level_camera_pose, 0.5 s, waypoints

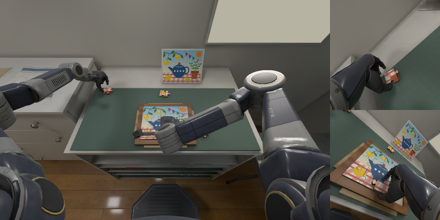R 2 557 274, 0 100 3, 4 -3 100, 28, tips 15 17 125, 16 76 125, 7 43 68, -10 41 61, -22 40 55. L -359 558 574, 1 100 2, -16 3 -99, 32, tips 15 -14 125, 15 -79 125, 6 -43 74, -10 -40 66, -22 -39 59. Base. Head 0 54. Camera 606, 0 81 59, 100 0 0
R501639318500600503504497600028t500500500i500500500m500500500r500500500l500500500 L410639394501600502484503401032t500500500i500500500m500500500r500500500l500500500 B500500500 E500500

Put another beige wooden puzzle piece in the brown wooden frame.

R501639318500600503504497600013t501506499i500496499r500500501 L411639393t500500499
